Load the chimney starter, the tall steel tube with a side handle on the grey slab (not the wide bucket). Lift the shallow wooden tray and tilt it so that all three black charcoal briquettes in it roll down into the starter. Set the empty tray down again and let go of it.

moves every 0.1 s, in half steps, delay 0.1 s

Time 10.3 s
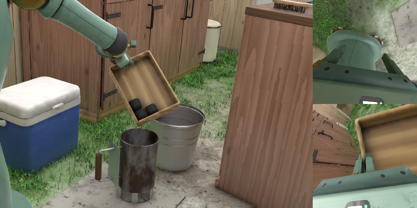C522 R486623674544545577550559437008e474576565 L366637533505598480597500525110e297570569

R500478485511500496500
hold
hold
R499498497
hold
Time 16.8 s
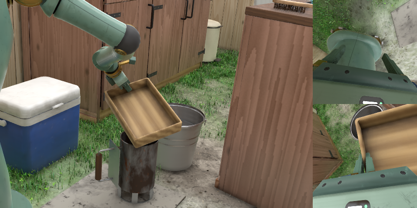C522 R486646641543575551549528418008e482572552 L366637533505598480597500525110e297570569

R500594500462500503500
R499592497464500502500
R498586495467500501500
R498562495478500499500
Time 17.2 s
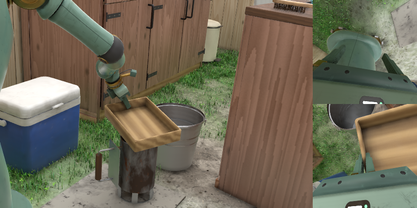C522 R486667642540587529548507413008e469583563 L366637533505598480597500525110e297570569

R500534496
R502518496
R502512496
hold
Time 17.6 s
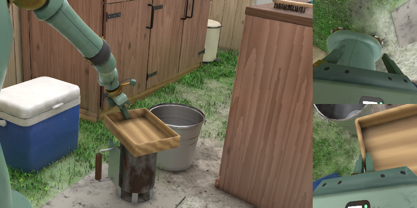C522 R486677641539589522549500413008e459587570 L366637533505598480597500525110e297570569

R501500498
hold
hold
R501500498500500500523
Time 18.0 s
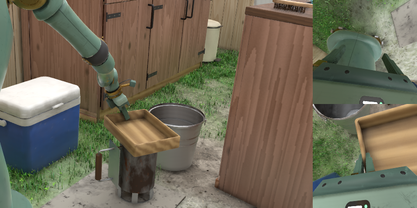C522 R486678641539590521548499413008e458587571 L366637533505598480597500525110e297570569

hold
hold
hold
R500494500500500500540
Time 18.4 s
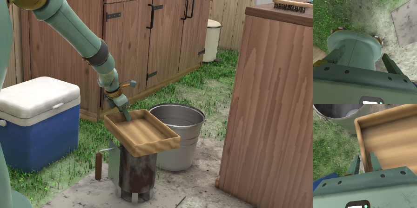C522 R486678641539590521548499413031e458587571 L366637533505598480597500525110e297570569

R500478500500500500540
R500454500500502500517
R499428502
R498412504
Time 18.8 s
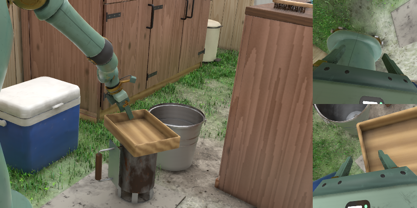C522 R486672641539590521548499412078e462586569 L366637533505598480597500525110e297570569

R494406508
R492408514
R492422518
R493442516
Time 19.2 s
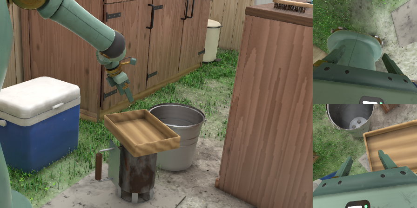C522 R484652644539590521548499412078e472578565 L366637533505598480597500525110e297570569

R495468511
hold
hold
hold
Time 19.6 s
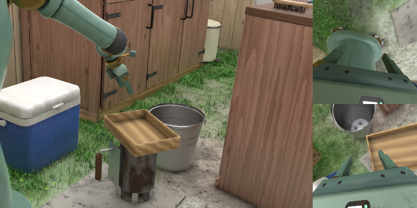C522 R484647645539590521548499412078e473576566 L366637533505598480597500525110e297570569

R498498499
hold
hold
hold
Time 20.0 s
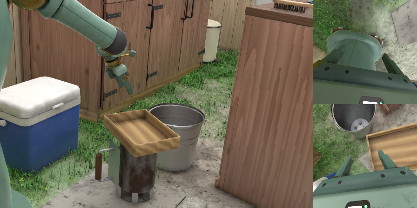C522 R483647645539590520548499412078e473576566 L366637533505598480597500525110e297570569

hold
hold
hold
hold
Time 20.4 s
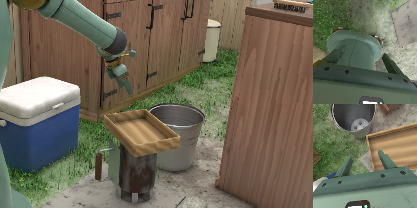C522 R483647645539590520548499412078e473576566 L366637533505598480597500525110e297570569

done
